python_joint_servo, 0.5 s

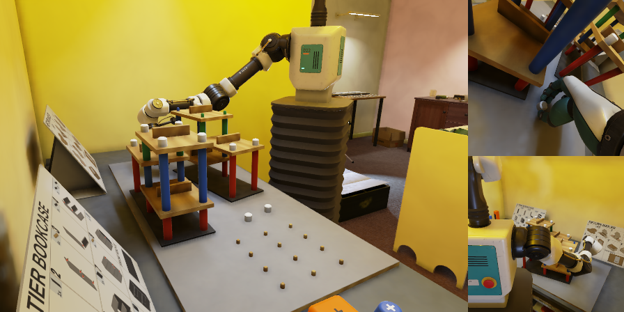R joints 27 40 58 71 -82 -77, 464 -469 34, 0 0 -100, 57 82 0, 21, tips 15 29 124, 23 65 125, 6 65 125, -10 40 66, -22 39 59. Torso joints 447. Base. Camera 1391 303 450, -86 -42 -30, -44 90 1
arm.servo_j([0.472, 0.693, 1.010, 1.233, -1.428, -1.347])
arm.gripper.move(0.021)
arm.move_thumb(0.015, 0.029, 0.124)
arm.move_index(0.023, 0.065, 0.125)
arm.move_middle(0.006, 0.065, 0.125)
arm.move_ring(-0.010, 0.040, 0.066)
arm.move_little(-0.022, 0.039, 0.059)
torso.move(0.447)
base.move(0.000, 0.000, 0.000)

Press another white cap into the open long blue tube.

arm.servo_j([0.477, 0.690, 0.999, 1.229, -1.426, -1.355])
arm.gripper.move(0.001)
arm.move_thumb(0.016, 0.040, 0.122)
arm.move_index(0.023, 0.059, 0.125)
arm.move_middle(0.006, 0.059, 0.123)
arm.move_ring(-0.010, 0.040, 0.065)
arm.move_little(-0.021, 0.039, 0.058)
